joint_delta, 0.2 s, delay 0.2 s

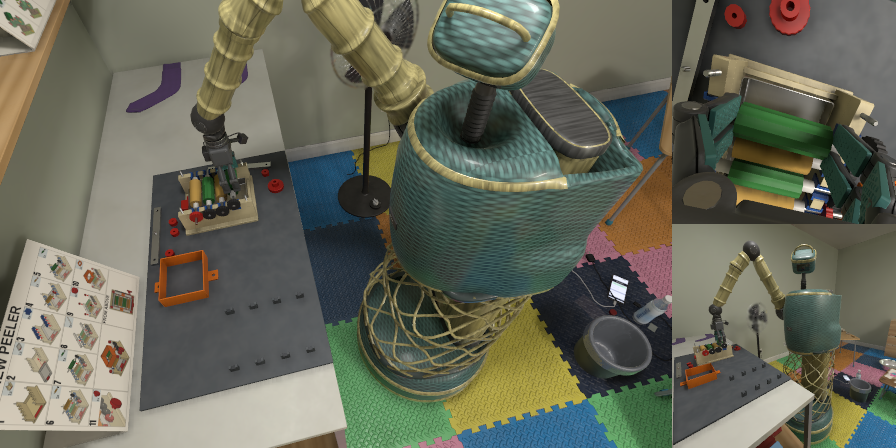R joints 149 -4 -16 120 22 -33 148, 622 -323 127, -1 0 -100, -3 100 0, 92. Torso joints 554. Base. Camera 434 568 1012, -9 -58 -81, -98 20 -4

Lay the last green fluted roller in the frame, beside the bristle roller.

R491503502501503511497489 B500500500
